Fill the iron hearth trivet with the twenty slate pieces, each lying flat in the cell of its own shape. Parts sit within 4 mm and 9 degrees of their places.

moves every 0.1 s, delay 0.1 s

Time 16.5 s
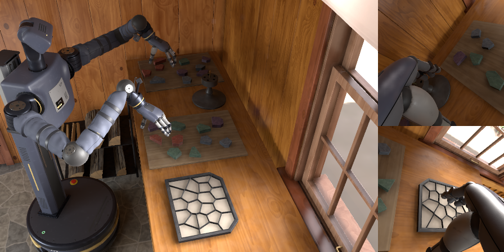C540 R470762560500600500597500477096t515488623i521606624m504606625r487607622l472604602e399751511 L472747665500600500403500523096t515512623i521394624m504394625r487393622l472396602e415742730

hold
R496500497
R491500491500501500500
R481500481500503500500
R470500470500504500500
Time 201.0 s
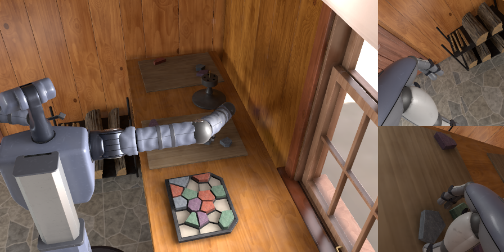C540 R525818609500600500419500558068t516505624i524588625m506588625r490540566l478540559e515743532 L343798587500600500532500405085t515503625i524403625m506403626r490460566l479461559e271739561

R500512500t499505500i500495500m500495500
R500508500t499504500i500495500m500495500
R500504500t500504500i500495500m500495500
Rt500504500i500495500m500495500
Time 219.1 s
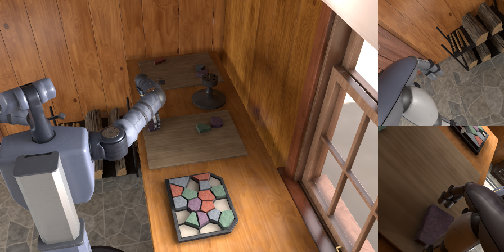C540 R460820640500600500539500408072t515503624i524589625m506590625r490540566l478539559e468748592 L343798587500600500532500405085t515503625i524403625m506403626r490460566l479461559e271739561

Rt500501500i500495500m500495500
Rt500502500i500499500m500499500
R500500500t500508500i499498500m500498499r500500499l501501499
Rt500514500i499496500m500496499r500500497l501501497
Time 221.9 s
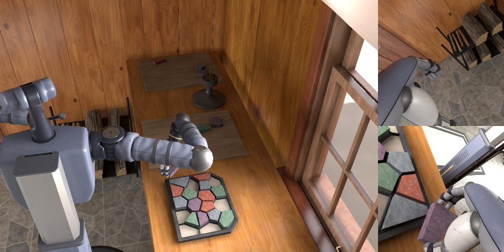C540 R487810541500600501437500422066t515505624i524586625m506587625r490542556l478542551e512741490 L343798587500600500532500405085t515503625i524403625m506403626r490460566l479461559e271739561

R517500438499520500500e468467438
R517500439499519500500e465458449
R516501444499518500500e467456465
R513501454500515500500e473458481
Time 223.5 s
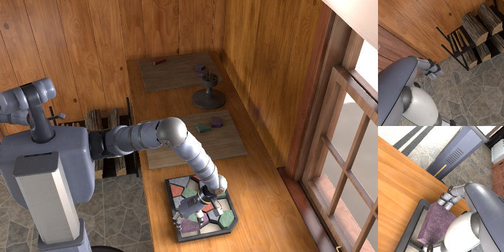C540 R505813476500600500402500482066t515505624i524586625m506587625r490542556l478542551e491697479 L343798587500600500532500405085t515503625i524403625m506403626r490460566l479461559e271739561

R501506501501500502500e507506505
R502512501502499504500e514512509
R502514500502499504500e514512509
R501512500e511509508
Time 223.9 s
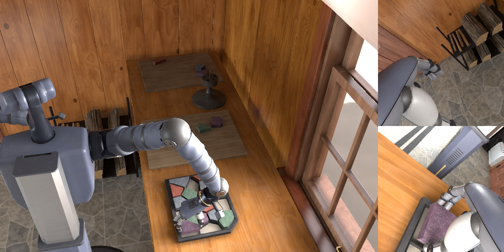C540 R505818476496600502402496481066t515505624i524586625m506587625r490542556l478542551e496701482 L343798587500600500532500405085t515503625i524403625m506403626r490460566l479461559e271739561

R500509500e508506508
R499505500e505503507
R499502500e503501505
Re501500502
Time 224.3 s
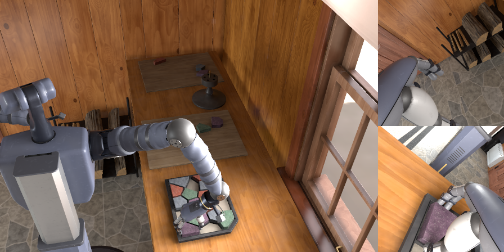C540 R505820476496600502402496482066t515505624i524586625m506587625r490542556l478542551e498703485 L343798587500600500532500405085t515503625i524403625m506403626r490460566l479461559e271739561

hold
hold
R500501500t500507500i500497500m500497500
Rt501500500i500499500m500499500
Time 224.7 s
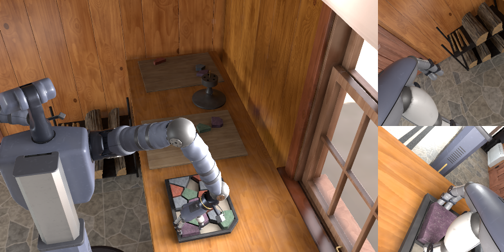C540 R505820476496600502402496482067t515505624i524586625m506587625r490542556l478542551e498703485 L343798587500600500532500405085t515503625i524403625m506403626r490460566l479461559e271739561

Rt500498500i500502500m500501500
R500500500t500497500i500503500m500503500
R500498500t500497500i500504500m500504500e501499503
R500495500t500496500i500506500m500505500r500499502l500499501e501496507
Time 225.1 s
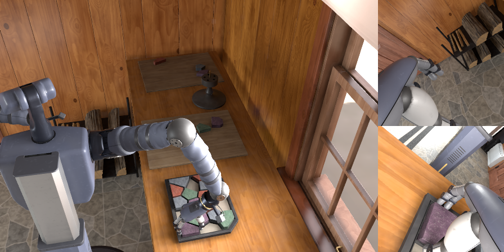C540 R505820476496600502402496481073t515502624i524589625m506590625r490542556l478542551e498703485 L343798587500600500532500405085t515503625i524403625m506403626r490460566l479461559e271739561

R499490500t500498500m500504500r501497503l501497503e499490512
R499485501501499500500r500499506l501498505e497486515
R499481508501496500500r500500504
R499480518500490500500r500499503l500500502
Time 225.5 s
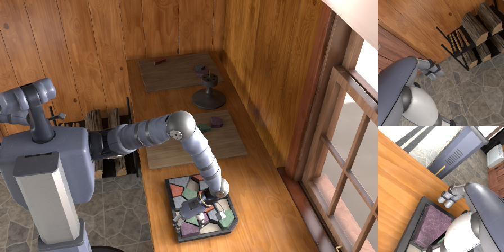C540 R505814478496600503402496479079t515500624i524594625m506594625r490540562l479539556e497697491 L343798587500600500532500405085t515503625i524403625m506403626r490460566l479461559e271739561

R498485534499480500500r500500502l500500502
R497492550500471499500r500500502
R497496560500466499500r500500502
R497496563500464500500r500500502l501500502e501493536
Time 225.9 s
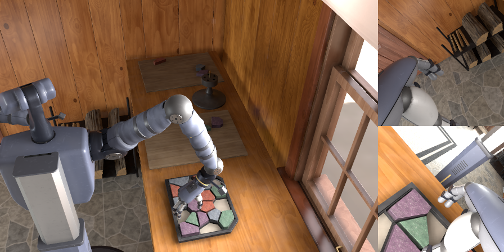C540 R504810497496600500418497443079t515500624i524594625m506594625r490540564l478539557e496690506 L343798587500600500532500405085t515503625i524403625m506403626r490460566l479461559e271739561

R496496564500463500500e501497533
R496497564501463499500
R496498564501464499500r500500501l500500501
R496498565501464500500
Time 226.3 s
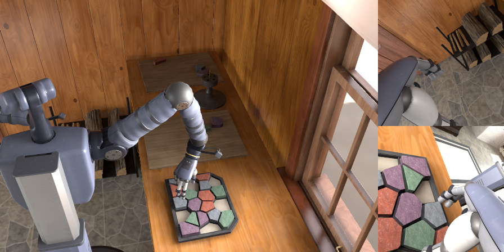C540 R503808521497600498455497411079t515500624i524594625m506594625r490540566l479539559e497690517 L343798587500600500532500405085t515503625i524403625m506403626r490460566l479461559e271739561

R496499566502463500500
R496499565502463500500
R496500564502463499500
R496500564502463499500
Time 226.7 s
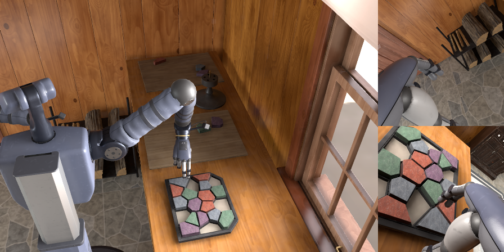C540 R501808553499600498516498401079t515500624i524594625m506594625r490540566l479539560e501698533 L343798587500600500532500405085t515503625i524403625m506403626r490460566l479461559e271739561

R496501565502463500500
R496501565501463500500
R496502564501463500500e499519531
R496502563502464500500e492511532
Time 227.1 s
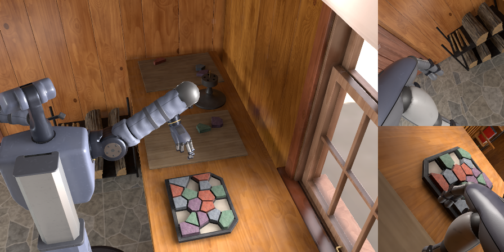C540 R500809581500600498566499425079t515500624i524594625m506594625r490540566l479539560e502708546 L343798587500600500532500405085t515503625i524403625m506403626r490460566l479461559e271739561

R496502555502468500500
R496502545501474500500
R498503531501482501500
R499503518501489501500
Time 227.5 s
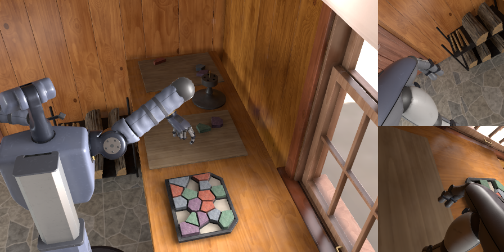C540 R498810601500600499590499455079t515500624i524594625m506594625r490540566l479539560e498710556 L343798587500600500532500405085t515503625i524403625m506403626r490460566l479461559e271739561

R500501508501494500500
hold
hold
hold
hold
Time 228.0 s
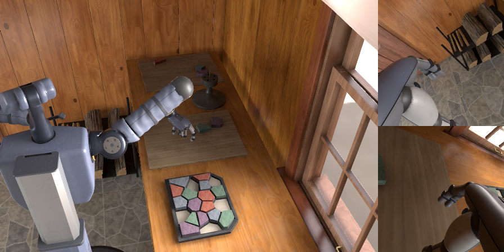C540 R498810603500600500592500460079t515500624i524594625m506594625r490540566l479539560e498710557 L343798587500600500532500405085t515503625i524403625m506403626r490460566l479461559e271739561

hold
R501500499
hold
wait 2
B502500500
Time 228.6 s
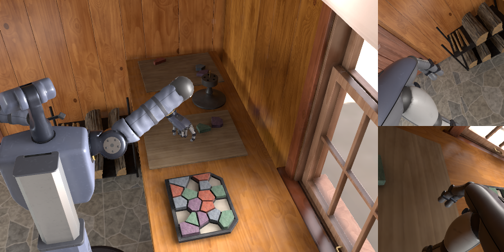C540 R498810603500600500592500460079t515500624i524594625m506594625r490540566l479539560e498710557 L343798587500600500532500405085t515503625i524403625m506403626r490460566l479461559e271739561

B507500500
B514500500
B521500500
B528500500
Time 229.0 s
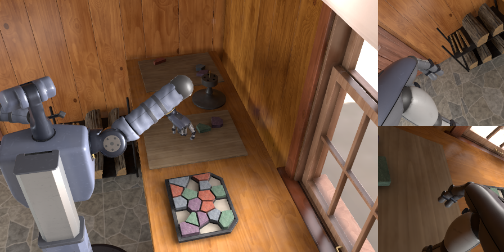C540 R497810608500600500592500460079t515500624i524594625m506594625r490540566l479539560e497710562 L342798592500600500532500405085t515503625i524403625m506403626r490460566l479461559e270739566

B535500501
B541500501
B547500501
B553500501
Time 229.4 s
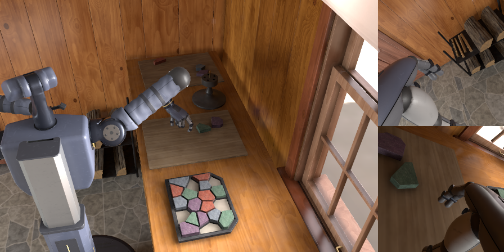C540 R494810625500600500592500460079t515500624i524594625m506594625r490540566l479539560e494710580 L339798609500600500532500405085t515503625i524403625m506403626r490460566l479461559e266739583

B557500502
B561500502
B565500502
B568500501
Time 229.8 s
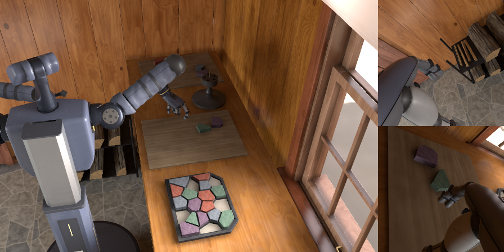C540 R489810648500600500592500461079t515500624i524594625m506594625r490540566l479539560e490710599 L334798632500600500532500405085t515503625i524403625m506403626r490460566l479461559e263739602

B570500502
B571500502
B571500502
B571500501
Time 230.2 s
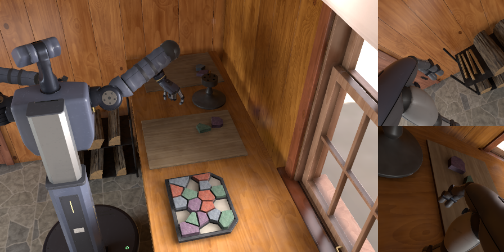C540 R482810683500600500592500461079t515500624i524594625m506594625r490540566l479539560e482710638 L327798666500600500533500406085t515503625i524403625m506403626r490460566l479461559e255739639

B571500502
B569500502
B566500502
B563500501
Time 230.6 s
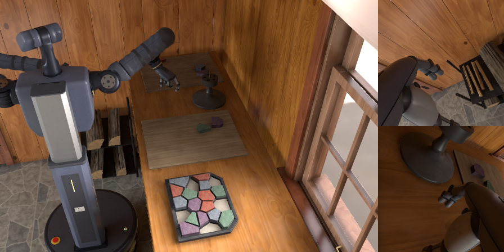C540 R476810714500600500592500462079t515500624i524594625m506594625r490540566l479539560e476710668 L321798696500600500533500406085t515503625i524403625m506403626r490460566l479461559e249739668

B559500501
B555500501
B550500501
B544500501
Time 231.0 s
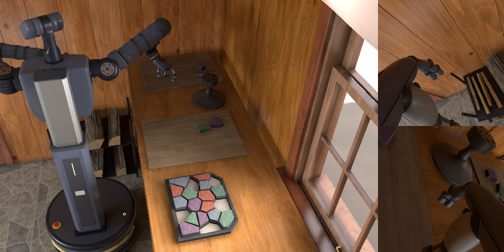C540 R471810738500600500592500462079t515500624i524594625m506594625r490540566l479539560e471710692 L316798719500600500534500406085t515503625i524403625m506403626r490460566l479461559e244739691

B538500501
B531500501
B525500501
B518500501
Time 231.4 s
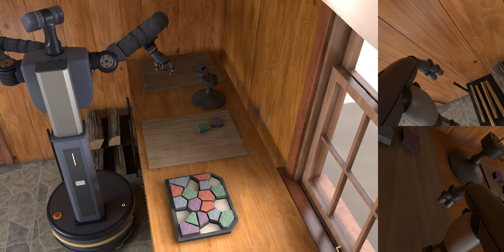C540 R468810752500600500593500462079t515500624i524594625m506594625r490540566l479539560e468710706 L313798733500600500534500406085t515503625i524403625m506403626r490460566l479461559e241739705

B510500500
hold
hold
hold
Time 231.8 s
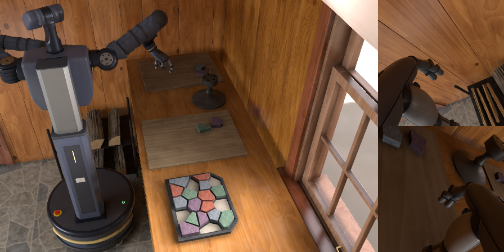C540 R467810755500600500593500462079t515500624i524594625m506594625r490540566l479539560e468710709 L312798735500600500534500406085t515503625i524403625m506403626r490460566l479461559e241739707

hold
hold
hold
hold
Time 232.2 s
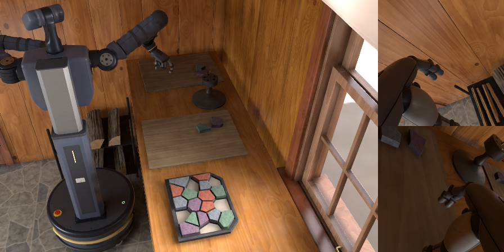C540 R467810755500600500593500462079t515500624i524594625m506594625r490540566l479539560e468710709 L312798736500600500534500406085t515503625i524403625m506403626r490460566l479461559e241739707

R507498500
R516496502
R531496505
R544497507
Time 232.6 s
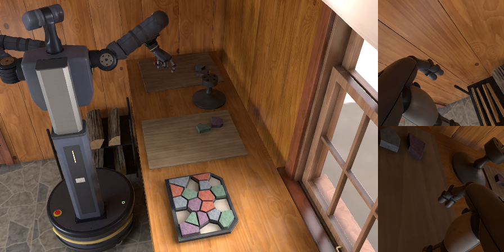C540 R475809756500600500593500462079t515500624i524594625m506594625r490540566l479539560e470711706 L312798736500600500534500406085t515503625i524403625m506403626r490460566l479461559e241739707

R552498507
R555499508
R556501508
R556503508
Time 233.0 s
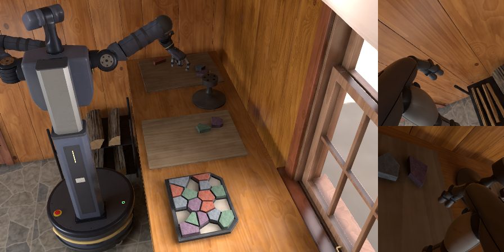C540 R498809759499600500593500462079t515500624i524594625m506594625r490540566l479539560e474715702 L312798735500600500534500406085t515503625i524403625m506403626r490460566l479461559e241739707

R556505509
R555506509
R548507507
R538507506
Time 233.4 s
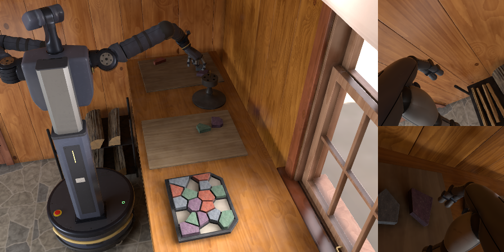C540 R519811762499600499593500462079t515500624i524594625m506594625r490540566l479539560e476722703 L312798735500600500534500406085t515503625i524403625m506403626r490460566l479461559e241739707

R526505504501501499500
R515504503
R507502502
hold
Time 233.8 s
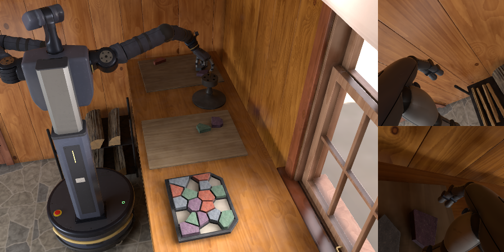C540 R530813763500600500592500461079t515500624i524594625m506594625r490540566l479539560e475728708 L312798735500600500534500406085t515503625i524403625m506403626r490460566l479461559e241739707

hold
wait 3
R499500500
hold
R499500500
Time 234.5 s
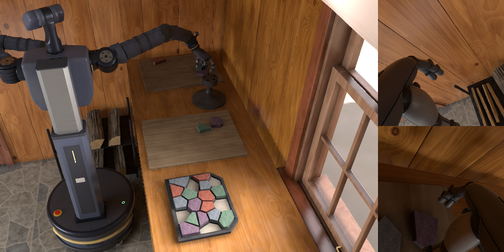C540 R529813764500600500592500461079t515500624i524594625m506594625r490540566l479539560e475728708 L312798735500600500534500406085t515503625i524403625m506403626r490460566l479461559e241739707

hold
hold
R498506501t500504500i499496500m500496500
R496513502t500505500i499495500m500495500
R496516502t500505500i500495500m500495500
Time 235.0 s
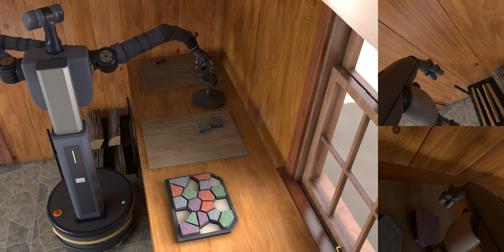C540 R528816764500600500592500461073t516503624i523591625m506591625r490540566l479539560e474729709 L312798735500600500534500406085t515503625i524403625m506403626r490460566l479461559e241739707

R498516501t499505500i500495500m500495500
R499512500t499505500i500495500m500495500
R500508500t500505500i500495500m500495500
R500503500t500504500i500495500m500495500
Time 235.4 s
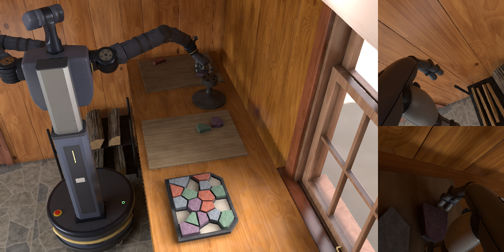C540 R528822764500600500592500461061t515509624i524584625m506584625r490540566l479539560e473731712 L312798735500600500534500406085t515503625i524403625m506403626r490460566l479461559e241739707

Rt500504500i500495500m500495500
Rt500504500i500495500m500495500
Rt500499500i500495500m500500499
Rt500499500i500495500m500501500
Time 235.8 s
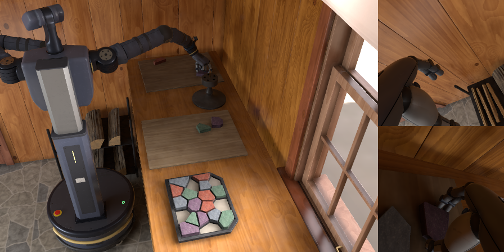C540 R528822764500600500592500461054t515510624i524578625m506581625r490540566l479539560e473732712 L312798735500600500534500406085t515503625i524403625m506403626r490460566l479461559e241739707

Rt500501500i500499500m500499500
Rt500508500i500499500m500496500r500500499l500500499
Rt501513499i500497499m500494499r500500497l501500497
R500498500t501515499i499495499m500494499
R500490500t501513499m500493499r500500497l501501497
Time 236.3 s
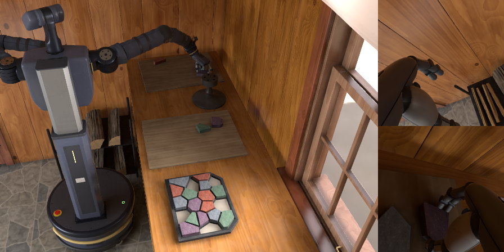C540 R528822764500600500592500461052t515512624i524578625m506581625r490540564l479539558e473731712 L312798735500600500534500406085t515503625i524403625m506403626r490460566l479461559e241739707

R499481499t500514498i499493499m500492498r500500497
R493477494499502500500r500500497l500500498
R487478487499506500500r500500497l500500498
R476484476500511500500
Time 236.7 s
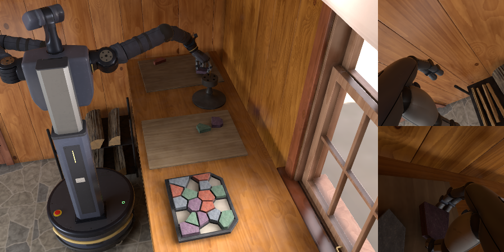C540 R526814763500600500591500459052t515512624i523577625m506580625r490540561l479540555e475726707 L312798736500600500534500406085t515503625i524403625m506403626r490460566l479461559e241739707

R466491466500516500500t501514499r500501497l500501498
R460494458500519500500
R459494454500520501500
R460495451500521501500r500501499l500501498
